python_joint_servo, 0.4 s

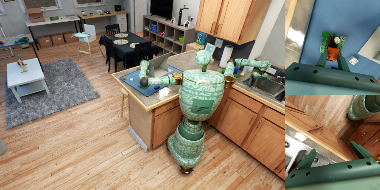R joints 111 13 68 114 25 129 2, 207 -567 181, 0 0 -100, 0 100 0, 110. L joints 105 112 -86 112 -132 125 18, 273 572 82, -1 0 -100, 88 -47 -1, 31. Torso joints 284. Base. Camera -1340 400 1098, 79 10 -60, 12 -99 0
right.servo_j([1.930, 0.232, 1.185, 1.986, 0.441, 2.260, 0.036])
right.gripper.move(0.110)
left.servo_j([1.837, 1.951, -1.493, 1.946, -2.304, 2.180, 0.308])
left.gripper.move(0.031)
torso.move(0.284)
base.move(0.000, 0.000, 0.000)

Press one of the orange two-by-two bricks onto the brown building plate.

left.servo_j([1.833, 1.957, -1.514, 1.931, -2.294, 2.156, 0.302])
left.gripper.move(0.000)
